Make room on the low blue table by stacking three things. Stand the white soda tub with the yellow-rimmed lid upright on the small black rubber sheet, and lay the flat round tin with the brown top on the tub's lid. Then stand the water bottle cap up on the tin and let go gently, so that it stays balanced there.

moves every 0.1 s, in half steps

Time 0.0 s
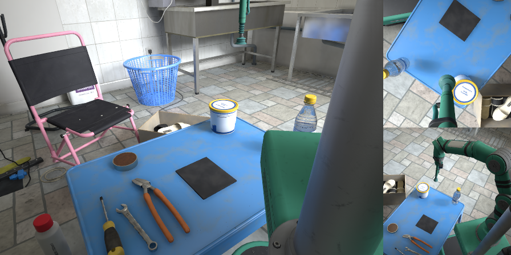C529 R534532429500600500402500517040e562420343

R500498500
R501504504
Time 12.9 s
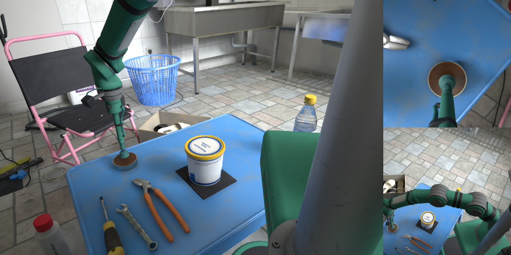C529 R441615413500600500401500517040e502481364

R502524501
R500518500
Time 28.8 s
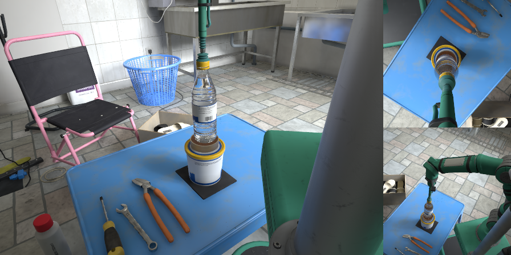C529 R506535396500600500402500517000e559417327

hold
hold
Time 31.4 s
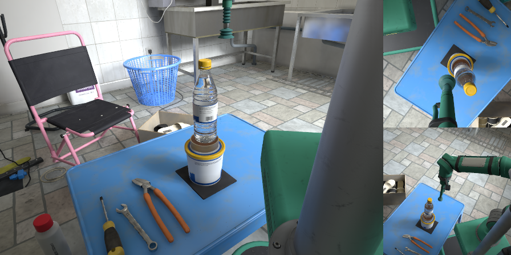C529 R517520381500600500402500517040e573413308

hold
hold
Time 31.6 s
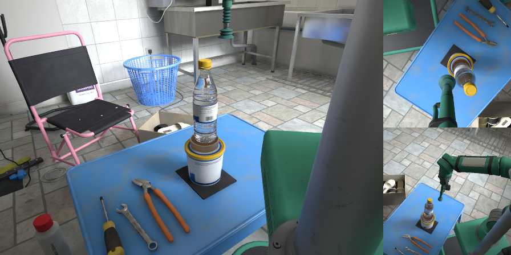C529 R517520381500600500402500517040e573413308

hold
hold
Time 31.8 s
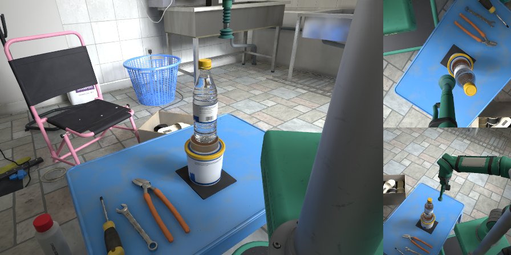C529 R517520381500600500402500517040e573413308

done
